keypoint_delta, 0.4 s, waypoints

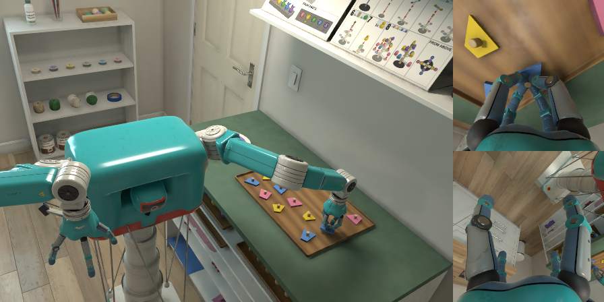R -278 772 650, 0 100 0, 87 0 49, 126, tips 0 -73 123, 72 0 123, 0 72 123, -72 0 123. L 488 1052 1077, 1 100 0, 83 -1 56, 6, tips 0 9 123, 10 0 122, 0 -11 122, -10 0 123. Base. Camera 1094, 5 57 82, 100 -9 0

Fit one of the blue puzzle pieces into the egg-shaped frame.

R500500501499499499499500499i500500500m500500500r500500500 L460460540495500496505500504t500489493i483500490m500517490r517500490 B500500499
